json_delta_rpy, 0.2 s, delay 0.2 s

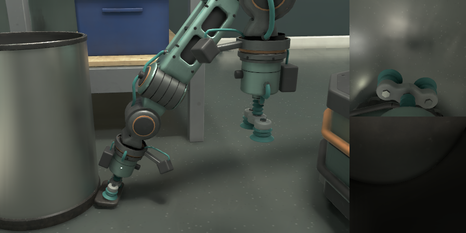R 692 -167 10, 40 -6 -91, -16 -99 0, 40. L 455 59 230, 0 0 -100, 0 -100 0, 40. Camera 620 515 414, -10 -94 -32, -99 11 -1

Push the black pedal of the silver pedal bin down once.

{"right": {"position": {"x": -0.4, "y": -0.3, "z": 16.3}}}
